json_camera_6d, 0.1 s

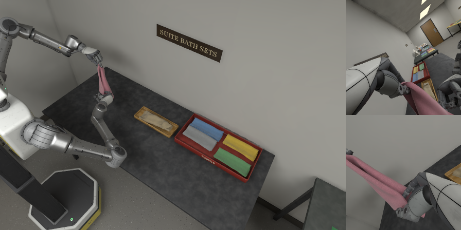R -514 -162 1650, -61 -42 67, 79 -33 52, 15, tips 15 29 134, 16 72 135, 7 47 80, -11 43 71. L -498 -339 1553, 41 72 56, -85 8 52, 0, tips 17 -42 136, 18 -58 136, 7 -48 68, -11 -47 60. Base. Camera 1433, 6 -64 -77
{"right": {"position": [-0.514, -0.162, 1.650], "rotation": [-0.010, -0.846, -0.533, 0.789, -0.334, 0.515], "gripper": 0.015, "thumb": [0.015, 0.029, 0.134], "index": [0.016, 0.072, 0.135], "middle": [0.007, 0.047, 0.080], "ring": [-0.011, 0.043, 0.071]}, "left": {"position": [-0.498, -0.339, 1.553], "rotation": [-0.332, 0.694, -0.638, -0.848, 0.076, 0.524], "gripper": 0.000, "thumb": [0.017, -0.042, 0.136], "index": [0.018, -0.058, 0.136], "middle": [0.007, -0.048, 0.068], "ring": [-0.011, -0.047, 0.060]}, "base": [0.000, 0.000, 0.000]}

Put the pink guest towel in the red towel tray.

{"right": {"position": [-0.518, -0.165, 1.654], "rotation": [-0.010, -0.846, -0.533, 0.790, -0.334, 0.515], "gripper": 0.015, "thumb": [0.015, 0.028, 0.134], "index": [0.016, 0.072, 0.135], "middle": [0.007, 0.047, 0.081], "ring": [-0.011, 0.043, 0.071]}, "left": {"position": [-0.498, -0.339, 1.553], "rotation": [-0.333, 0.694, -0.638, -0.848, 0.076, 0.524], "gripper": 0.000, "thumb": [0.020, -0.070, 0.124], "index": [0.022, -0.033, 0.125], "middle": [0.007, -0.048, 0.068], "ring": [-0.011, -0.047, 0.060]}, "base": [0.000, 0.000, 0.000]}
